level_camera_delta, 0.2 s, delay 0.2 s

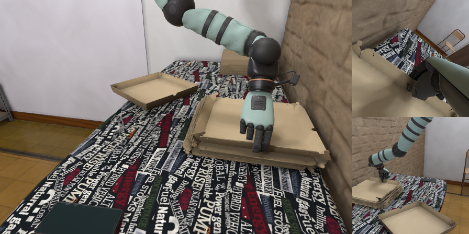R 211 342 471, 3 99 10, -28 10 -96, 0, tips 14 50 121, 22 61 124, 5 61 123, -12 43 56, -28 40 51. Base. Camera 392, -1 48 88, 100 3 0

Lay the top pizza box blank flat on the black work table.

R499489499526499493500t505527483i499484494m500483491r500500500l500501499
